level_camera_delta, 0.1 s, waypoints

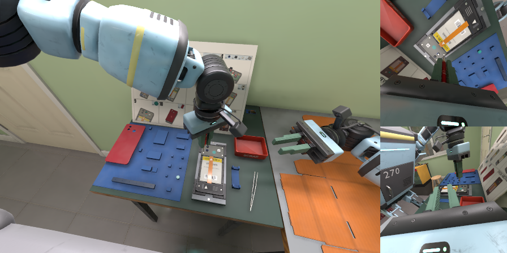R 239 327 220, -98 0 -18, -18 0 98, 20. L 43 362 257, 0 100 0, -88 0 -48, 10. Base. Head 9 49. Camera 438, 0 75 66, 100 0 0

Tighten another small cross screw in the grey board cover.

R500500501500500500500 L500500500500501500490 B500500500 E504497
